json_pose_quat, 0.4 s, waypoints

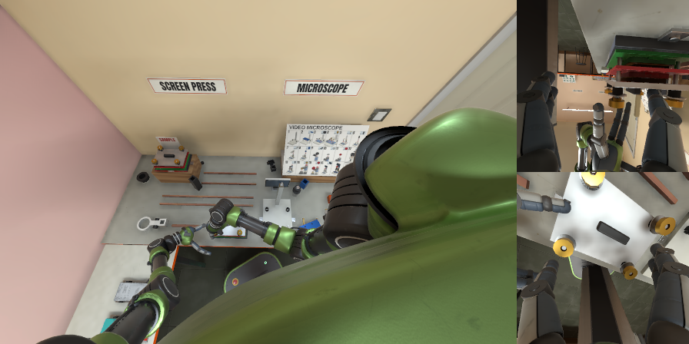R 358 12 122, 1 -17 -98, 6 -98 17, 126, tips 0 -75 145, 12 74 147, -12 74 146. L 368 100 72, -46 -79 -40, 86 -51 2, 126, tips 0 75 146, 12 -74 147, -12 -74 147. Base. Camera 91 -33 1021, 46 -26 -85, -49 -87 0
{"right": {"position": [0.358, 0.012, 0.122], "rotation": [0.087, 0.996, 0.029, 0.002], "gripper": 0.126, "thumb": [0.000, -0.075, 0.145], "index": [0.012, 0.074, 0.147], "middle": [-0.012, 0.074, 0.146]}, "left": {"position": [0.368, 0.100, 0.072], "rotation": [0.280, 0.729, 0.409, -0.472], "gripper": 0.126, "thumb": [0.000, 0.075, 0.146], "index": [0.012, -0.074, 0.147], "middle": [-0.012, -0.074, 0.147]}, "base": [0.000, 0.000, 0.000]}

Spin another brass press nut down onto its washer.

{"right": {"position": [0.376, 0.012, 0.115], "thumb": [0.000, -0.075, 0.146], "middle": [-0.012, 0.074, 0.147]}, "left": {"position": [0.368, 0.100, 0.070], "rotation": [0.273, 0.727, 0.414, -0.474], "index": [0.012, -0.074, 0.146], "middle": [-0.012, -0.074, 0.146]}}
